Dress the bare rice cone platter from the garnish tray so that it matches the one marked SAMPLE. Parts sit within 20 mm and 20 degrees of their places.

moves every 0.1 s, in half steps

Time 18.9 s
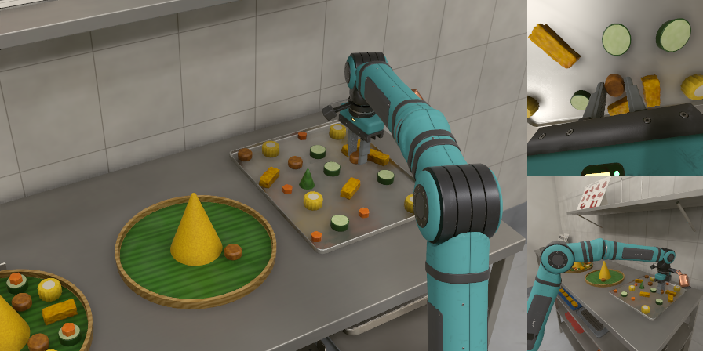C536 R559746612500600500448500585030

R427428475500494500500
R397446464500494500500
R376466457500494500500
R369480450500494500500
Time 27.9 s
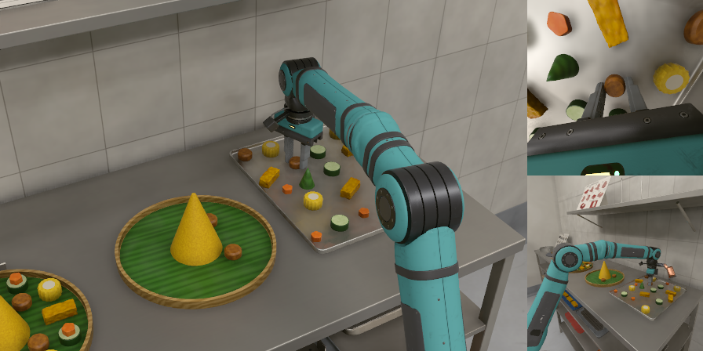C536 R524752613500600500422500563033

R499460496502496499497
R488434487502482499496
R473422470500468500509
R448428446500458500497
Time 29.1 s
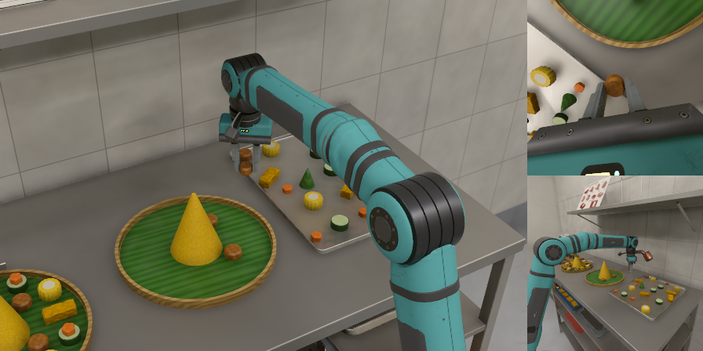C536 R492737583501600500400501506031

R404494400501454502500
R403496403498454501500
R405498401498454501500
R403500403498454501500
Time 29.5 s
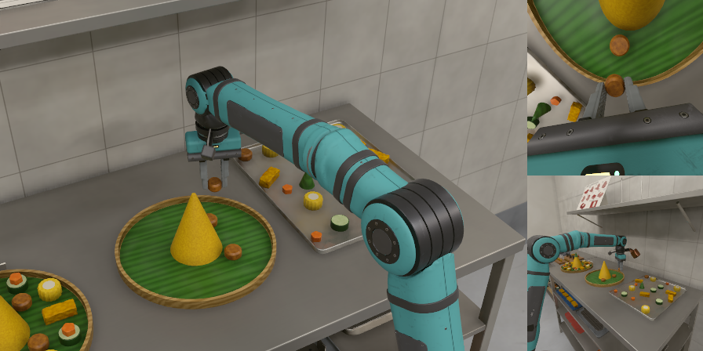C536 R475736567500600500402500479031

R403502403498454501500
R404506404498454501500
R408514406498454501500
R421530417498454501500
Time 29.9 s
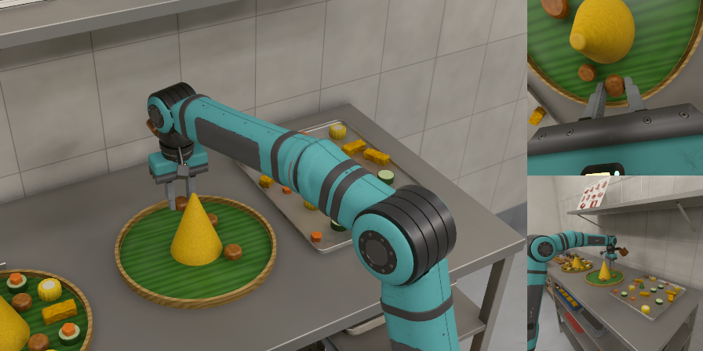C536 R459738551501600500411500453031

R438548434498456501500
R462558459500466503500
R482560479500478503500
R494548492501488502500
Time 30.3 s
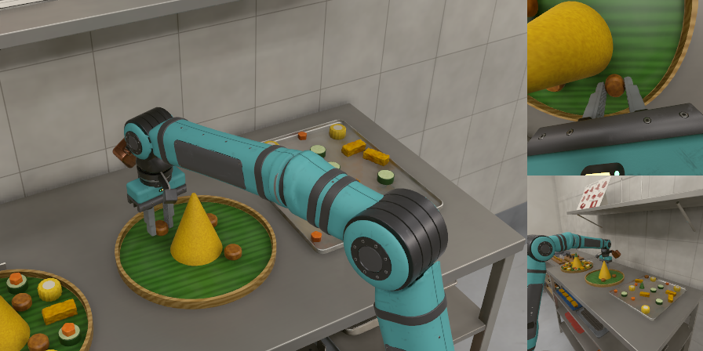C536 R450747542500600500424500436031

R500534497
hold
R502506499500500500500
hold
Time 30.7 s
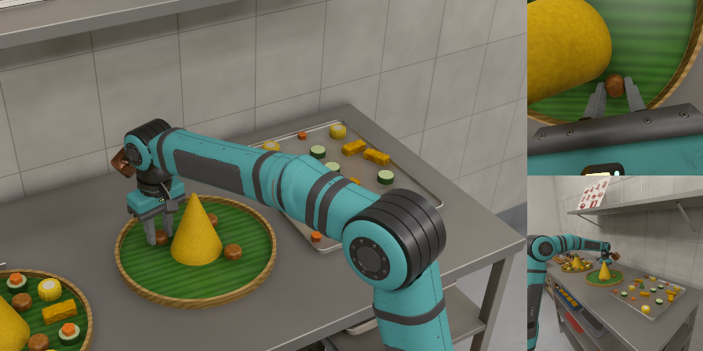C536 R450751542500600500425500434031

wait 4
R503496500
R504496502
hold
hold
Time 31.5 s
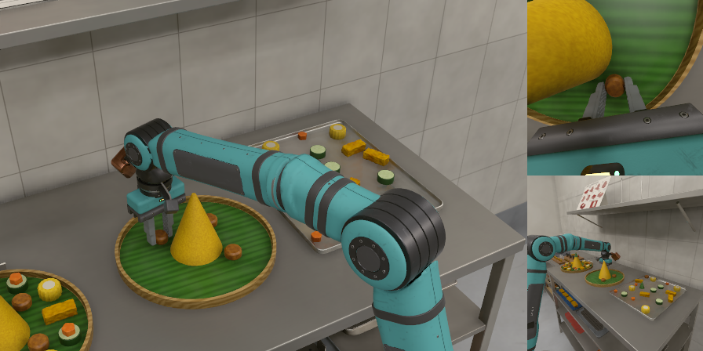C536 R450751542500600500425500434031

hold
R502496499500500500513
hold
hold
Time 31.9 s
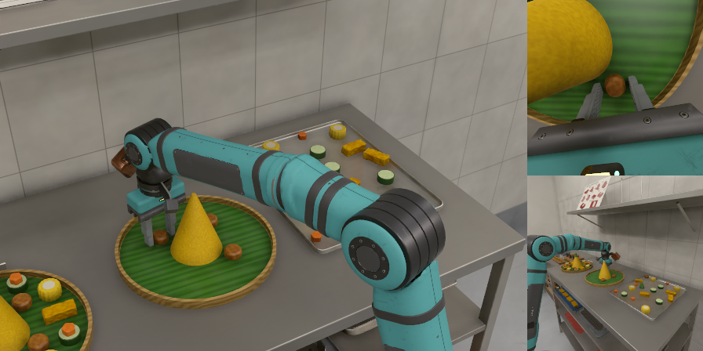C536 R450751542500600500425500434044

hold
R504494499
R504480499
R504462499500496500500
R503440500500482500500
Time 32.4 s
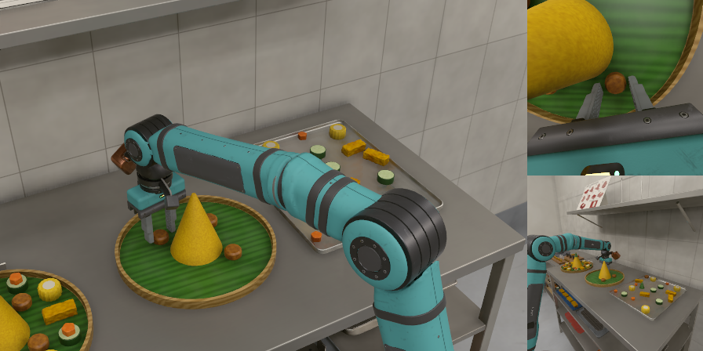C536 R450748542500600500426500433044

R504430505500468500500
R511434514500456500500
R516446525500452500500
R526464543500450500500
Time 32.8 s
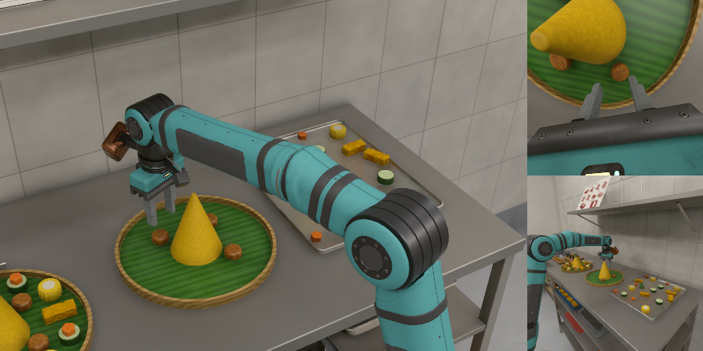C536 R451738545500600500444500417044

R534478559500450500504
R541488572498452501500
R544494577498452501500
R544496577500452500500
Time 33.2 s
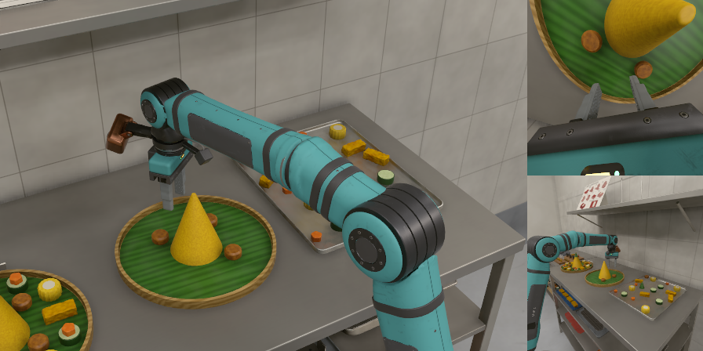C536 R458736557500600499470499405048

R543498575501452502500
R544500577501452502500
R544500577500452500500
R544500577500450500500
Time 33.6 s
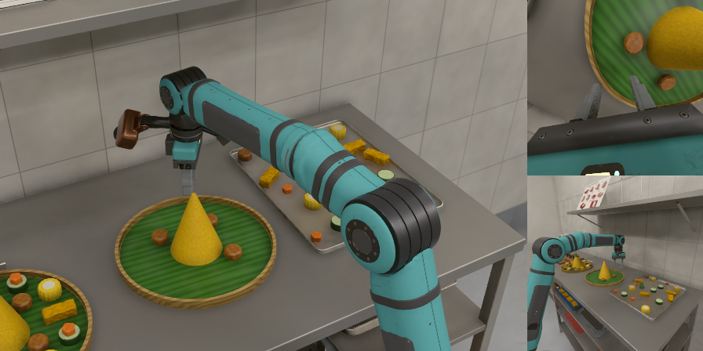C536 R465736570500600500498500400048

R544500577502450499500
R544500577500450500500
R544498577500452500500
R543500575500452500500
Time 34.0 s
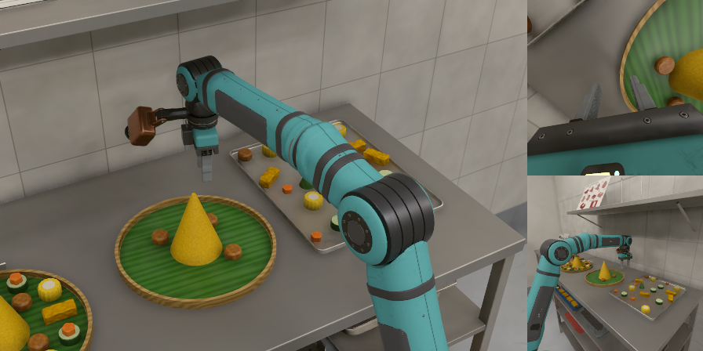C536 R472737583500600499527499404048

R545502578500454500500
R551500589502466499500
R558504606
R565504618500492500500
